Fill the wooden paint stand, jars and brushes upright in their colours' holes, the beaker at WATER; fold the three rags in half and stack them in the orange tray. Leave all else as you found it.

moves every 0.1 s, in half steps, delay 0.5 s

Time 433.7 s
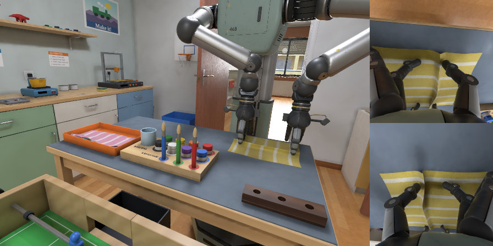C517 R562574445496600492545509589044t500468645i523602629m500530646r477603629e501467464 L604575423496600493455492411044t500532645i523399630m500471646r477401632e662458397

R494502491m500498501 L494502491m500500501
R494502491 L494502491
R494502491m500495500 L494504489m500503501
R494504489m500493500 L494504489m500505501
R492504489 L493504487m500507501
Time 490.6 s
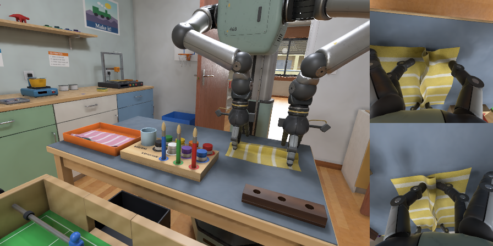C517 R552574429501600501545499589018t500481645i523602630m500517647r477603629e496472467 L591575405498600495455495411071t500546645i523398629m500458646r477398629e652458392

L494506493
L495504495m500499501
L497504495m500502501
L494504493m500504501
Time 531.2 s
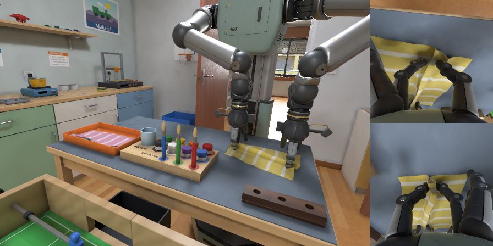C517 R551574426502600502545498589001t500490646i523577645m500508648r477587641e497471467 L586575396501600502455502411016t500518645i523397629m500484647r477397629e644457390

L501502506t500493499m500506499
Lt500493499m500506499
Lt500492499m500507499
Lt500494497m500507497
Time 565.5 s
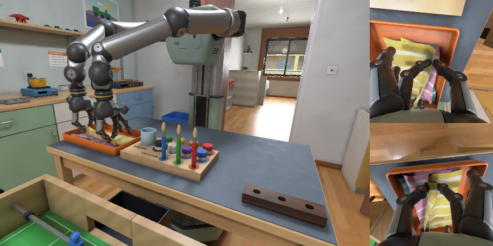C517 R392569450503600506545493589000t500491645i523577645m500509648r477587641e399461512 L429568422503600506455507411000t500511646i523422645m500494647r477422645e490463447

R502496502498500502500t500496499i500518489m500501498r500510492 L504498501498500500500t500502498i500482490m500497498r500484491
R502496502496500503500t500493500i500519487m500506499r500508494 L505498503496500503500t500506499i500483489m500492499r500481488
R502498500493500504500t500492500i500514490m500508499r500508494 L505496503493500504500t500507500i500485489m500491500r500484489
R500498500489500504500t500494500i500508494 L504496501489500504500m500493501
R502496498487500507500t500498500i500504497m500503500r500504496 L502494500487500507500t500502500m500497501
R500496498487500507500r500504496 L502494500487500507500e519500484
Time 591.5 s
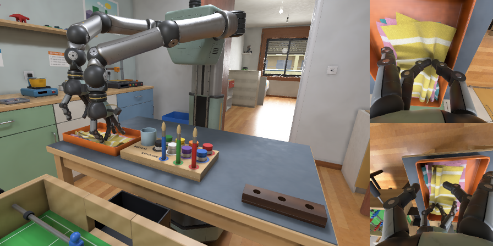C517 R388553444495599490545511589048t500466645i523601631m500532647r477598633e392451520 L420571428502600503455504411000t500509646i523416643m500493648r477422645e482471460

hold
Lt500484492i500492495m500525486r500497499
Lt500496496i500493495m500509493r500487493
Lt500508498i500488491m500492497r500481488
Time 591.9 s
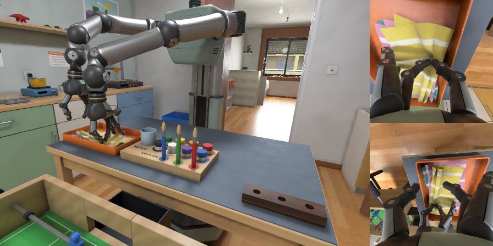C517 R388553444495599490545511589048t500466645i523601631m500532647r477598633e392451520 L420571427502600503455504411000t500509646i523416643m500493648r477422645e482471460

Lt500512499i500486489m500487499
Lt500514500i500490492m500486500r500487490
Lt500508501i500493494m500492501r500492494
Lr500494496
Lt500501500
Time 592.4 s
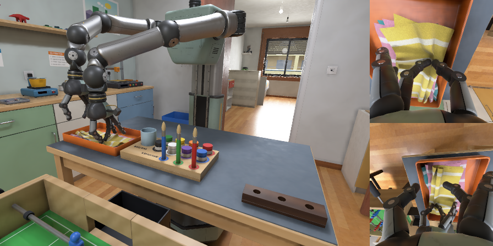C517 R388553444495599490545511589048t500466645i523601631m500532647r477598633e392451520 L420571427502600503455504411000t500509645i523411640m500492647r477415642e482471460

hold
hold
L507494503
L507492503
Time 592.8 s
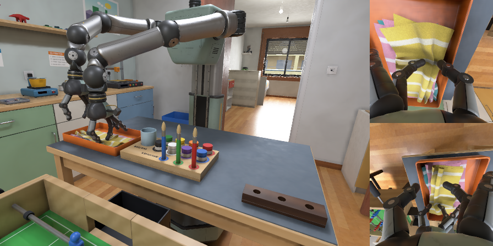C517 R388553444495599490545511589048t500466645i523601631m500532647r477598633e392451520 L420571427502600503455504411024t500521645i523398630m500480647r477398630e482471460

L509488502
L509486504
L509484504
L509480506498500500500
L509480504496500501500r500498498
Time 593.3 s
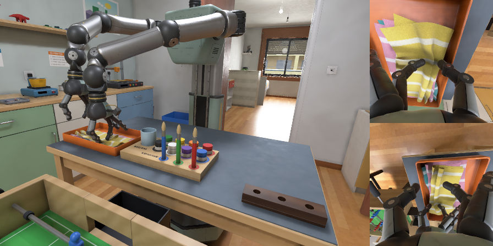C517 R388553444495599490545511589048t500466645i523601631m500532647r477598633e392451520 L420571427502600503455503411025t500522645i523397629m500480647r477399630e482471460

L509482506495500503500
L508484507
L508486507
L506492507
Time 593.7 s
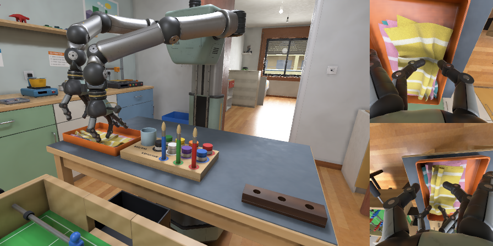C517 R388553444495599490545511589048t500466645i523601631m500532647r477598633e392451520 L420568427501600503455503411025t500522645i523397629m500480647r477399630e483468458

hold
hold
hold
hold
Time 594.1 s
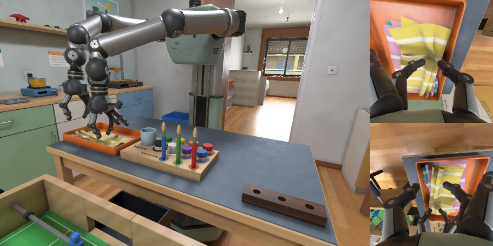C517 R388553444495599490545511589048t500466645i523601631m500532647r477598633e392451520 L421565428500600500455500411025t500522645i523397629m500480647r477399631e487463451

hold
hold
L504498501
hold
L504498501
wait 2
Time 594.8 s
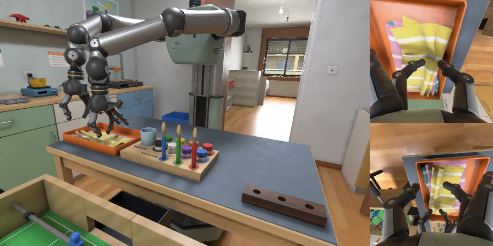C517 R388553444495599490545511589048t500466645i523601631m500532647r477598633e392451520 L421565428500600500455500411025t500522645i523397629m500480647r477399631e487462451

R504500501t500502500i500502498m500498500 L506498501t500502500m500498500
R505502503t500505500m500495500 L510498500t500504500m500496500
R507506505 L514498499
R509510506t500505500m500495500 L516498499
R512514508t500505500m500495500 L518498500502500500500
R512516510498500500500t500505500m500495500 L524498497
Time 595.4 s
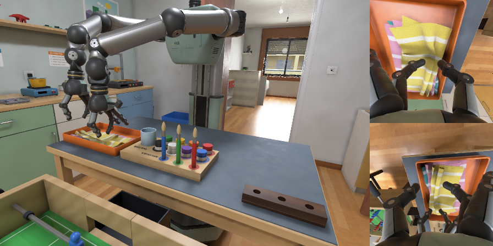C517 R388553444495599490545511589048t500466645i523601631m500532647r477598633e392451520 L421565428500600500455500411025t500522645i523397629m500480647r477399631e487463451

R513518512t500503499i500502498m500495499 L526498497
R513520512498500500500t500513496i500499500m500481493r500503498 L526500497502500500500
R514520509t500501500i500502498m500499500r500505496 L524498497
R515520511498500500500t500508498i500502498m500489497r500503498 L524498497
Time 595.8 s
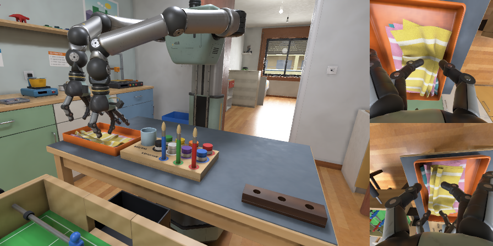C517 R389555444495599490545511589039t500471645i523600631m500527647r477598633e392452520 L422565428500600500455500411032t500525645i523397629m500476647r477399631e488462449

R513518512t500496502i500506494m500508503r500503497e500508502 L522500495502500500500
R512518510498500502500i500504496m500507502e504506497 L520504496
R509516506 L514508499
R508516507498500500500 L510510500
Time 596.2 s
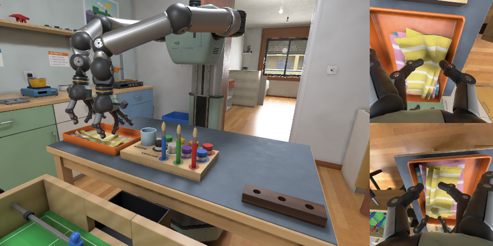C517 R391559446495599489545512589024t500477644i523599632m500518645r477598633e390454522 L427565427500600501455501411032t500526645i523397629m500476647r477399631e492461444

R505516503t500499500 L509514502
R500514500i500506494 L506512501
R500514498 L504510501
R502512498 L504508501
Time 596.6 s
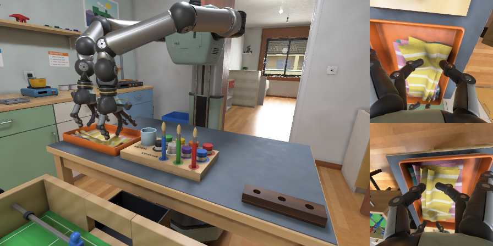C517 R394563448494599488544514589022t500478644i523598633m500518646r477602630e390456523 L431565426501600502455502411032t500526645i523397629m500476647r477399631e496460441

R502510498 L505508503
R502512498 L502508502
R502512498i500504497r500499501 L502506502
R502512500 L502504502
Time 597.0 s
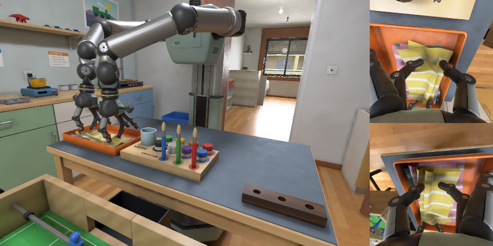C517 R394567448494599487544514588028t500476645i523598633m500522646r477603629e390458523 L432568425501600502455502411032t500526645i523397629m500476647r477399631e496462440

R502512502r500497503 L504504501
R503512504i500499500
Ri500497503r500499501 L503500504
R503510505i500497503
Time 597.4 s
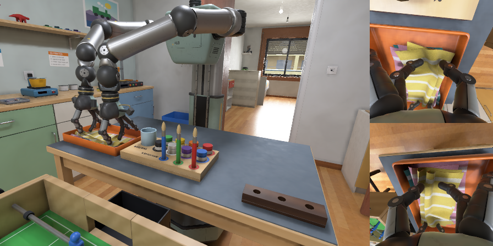C517 R394569447494599488544513589028t500476645i523602629m500522646r477604627e392460521 L432570425501600502455502411032t500526645i523397629m500476647r477399631e496463441

hold
Ri500494505 L502498502
hold
hold
